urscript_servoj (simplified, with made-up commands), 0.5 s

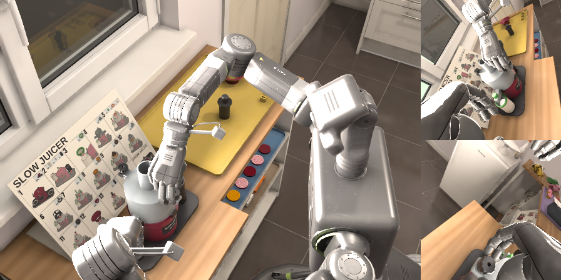R joints 112 32 -87 104 107 -61 -3, 436 7 1020, 0 -1 -100, 23 97 -1, 34, tips 15 22 124, 24 71 125, 6 71 125, -10 40 66, -21 39 59. L joints 102 49 -48 82 114 -107 -32, 460 261 1153, 0 -1 -100, -20 98 -1, 32, tips 15 -23 124, 24 -70 125, 6 -70 125, -10 -40 66, -22 -39 59. Torso joints 221. Base. Camera 261 667 1957, 8 -67 -74, -99 -13 0
right: servoj([1.9493, 0.5561, -1.5219, 1.8150, 1.8717, -1.0566, -0.0611])
right: rq_move(166)
right: set_thumb([0.015, 0.022, 0.124])
right: set_index([0.024, 0.071, 0.125])
right: set_middle([0.006, 0.071, 0.125])
right: set_ring([-0.010, 0.040, 0.066])
right: set_little([-0.021, 0.039, 0.059])
left: servoj([1.7791, 0.8605, -0.8381, 1.4235, 1.9863, -1.8613, -0.5507])
left: rq_move(171)
left: set_thumb([0.015, -0.023, 0.124])
left: set_index([0.024, -0.070, 0.125])
left: set_middle([0.006, -0.070, 0.125])
left: set_ring([-0.010, -0.040, 0.066])
left: set_little([-0.022, -0.039, 0.059])
set_torso([0.221])
set_base([0.000, 0.000, 0.0000])

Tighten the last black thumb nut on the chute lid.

right: servoj([1.7942, 0.2940, -1.3478, 1.3395, 2.2328, -1.6254, -1.1896])
right: rq_move(165)
right: set_thumb([0.015, 0.023, 0.124])
right: set_middle([0.006, 0.072, 0.125])
right: set_little([-0.022, 0.039, 0.059])
left: servoj([1.7845, 0.8598, -0.8368, 1.4228, 1.9881, -1.8644, -0.5476])
left: rq_move(170)
left: set_little([-0.021, -0.039, 0.059])
set_torso([0.220])
set_base([0.000, 0.000, 0.0001])
